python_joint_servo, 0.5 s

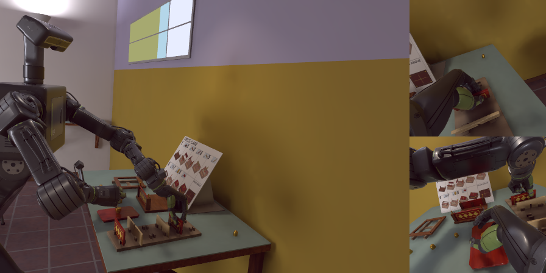R joints 48 44 -112 128 -44 -52 156, 305 21 79, 9 84 -53, 99 -1 15, 30, tips 15 25 124, 24 70 126, 6 70 126, -10 40 66, -22 39 60. L joints 64 -4 -90 69 23 -70 112, 551 -142 52, 13 -35 -93, -94 -34 0, 2, tips 14 -39 125, 20 -57 126, 3 -56 126, -10 -41 66, -22 -39 60. Torso joints 455. Base. Camera 389 -1193 535, 21 97 -15, 98 -20 10
right.servo_j([0.841, 0.764, -1.947, 2.238, -0.764, -0.902, 2.715])
right.gripper.move(0.030)
right.move_thumb(0.015, 0.025, 0.124)
right.move_index(0.024, 0.070, 0.126)
right.move_middle(0.006, 0.070, 0.126)
right.move_ring(-0.010, 0.040, 0.066)
right.move_little(-0.022, 0.039, 0.060)
left.servo_j([1.114, -0.066, -1.564, 1.198, 0.402, -1.213, 1.951])
left.gripper.move(0.002)
left.move_thumb(0.014, -0.039, 0.125)
left.move_index(0.020, -0.057, 0.126)
left.move_middle(0.003, -0.056, 0.126)
left.move_ring(-0.010, -0.041, 0.066)
left.move_little(-0.022, -0.039, 0.060)
torso.move(0.455)
base.move(0.000, 0.000, 0.000)

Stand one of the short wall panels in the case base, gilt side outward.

right.servo_j([0.841, 0.765, -1.947, 2.238, -0.764, -0.902, 2.715])
right.move_thumb(0.015, 0.024, 0.124)
right.move_index(0.024, 0.069, 0.126)
right.move_middle(0.006, 0.070, 0.125)
right.move_little(-0.021, 0.039, 0.060)
left.servo_j([1.149, -0.058, -1.564, 1.236, 0.435, -1.246, 1.954])
left.gripper.move(0.000)
left.move_thumb(0.014, -0.050, 0.121)
left.move_index(0.020, -0.055, 0.125)
left.move_middle(0.004, -0.049, 0.123)
left.move_little(-0.021, -0.039, 0.060)
